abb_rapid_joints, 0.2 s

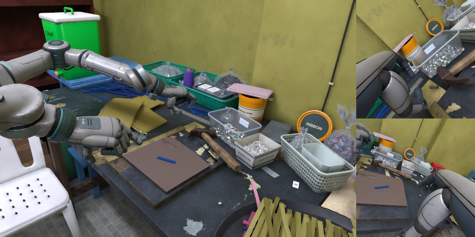R joints 154 49 43 136 55 45 -96, 478 -40 175, 21 32 -92, 95 15 27, 65, tips 15 -10 122, 16 103 119, 7 36 87, -9 31 79, -19 32 71. L joints 110 63 65 97 -121 -55 87, 687 324 93, 35 6 -93, -90 -23 -36, 9, tips 18 -28 104, 18 -67 105, 6 -36 87, -9 -31 78, -19 -32 70. Torso joints 786. Camera 563 -543 511, 10 89 -45, 99 -10 2
T_ROB_R: MoveAbsJ [154.4,48.7,43.0,135.9,54.8,44.7,-96.4], vmax, fine, tool0;
T_ROB_R: g_MoveTo 64.9;
T_ROB_R: Set_thumb [14.9,-10.0,122.0];
T_ROB_R: Set_index [15.9,103.2,118.6];
T_ROB_R: Set_middle [6.5,36.5,87.3];
T_ROB_R: Set_ring [-8.8,31.4,78.5];
T_ROB_R: Set_little [-18.6,32.1,71.0];
T_ROB_L: MoveAbsJ [109.8,62.7,64.7,97.0,-121.0,-55.3,86.8], vmax, fine, tool0;
T_ROB_L: g_MoveTo 8.8;
T_ROB_L: Set_thumb [17.7,-28.0,104.0];
T_ROB_L: Set_index [17.9,-67.3,105.2];
T_ROB_L: Set_middle [6.1,-36.2,86.9];
T_ROB_L: Set_ring [-8.8,-31.5,78.3];
T_ROB_L: Set_little [-18.5,-32.4,70.1];
Set_torso [786.1];

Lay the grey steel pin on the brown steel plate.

T_ROB_R: MoveAbsJ [154.3,48.7,42.9,135.9,54.8,44.6,-96.5], vmax, fine, tool0;
T_ROB_R: g_MoveTo 65.4;
T_ROB_R: Set_thumb [14.8,-9.7,122.0];
T_ROB_R: Set_index [16.5,103.4,119.1];
T_ROB_R: Set_middle [6.5,36.4,87.5];
T_ROB_R: Set_ring [-8.9,31.6,78.7];
T_ROB_R: Set_little [-18.0,32.2,71.0];
T_ROB_L: MoveAbsJ [109.7,59.8,63.9,93.2,-116.8,-55.3,81.8], vmax, fine, tool0;
T_ROB_L: g_MoveTo 9.0;
T_ROB_L: Set_thumb [17.7,-27.8,104.0];
T_ROB_L: Set_index [17.8,-67.5,105.2];
T_ROB_L: Set_middle [5.8,-36.4,87.0];
T_ROB_L: Set_ring [-8.9,-31.5,77.2];
T_ROB_L: Set_little [-18.1,-32.6,70.5];
